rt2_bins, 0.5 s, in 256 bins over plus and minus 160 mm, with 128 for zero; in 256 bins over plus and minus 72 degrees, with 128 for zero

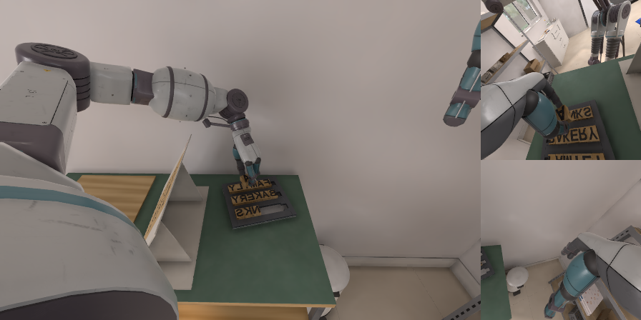R 597 76 1374, 0 0 -100, 100 0 0, 119, tips 21 -14 152, 30 130 154, 6 130 155. L 554 481 983, 3 -2 -100, 18 98 -2, 20, tips 21 -29 153, 23 -84 155, 9 -56 79. Base. Camera 154 65 1493, 53 60 -60, 75 -66 0

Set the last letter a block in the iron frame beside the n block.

0 128 128 128 128 128 128 0 128 128 128 128 128 128 128 128 128 153 82 57 128 131 101 244 129 126 127 129 130 128 128 128 128 128 128 128
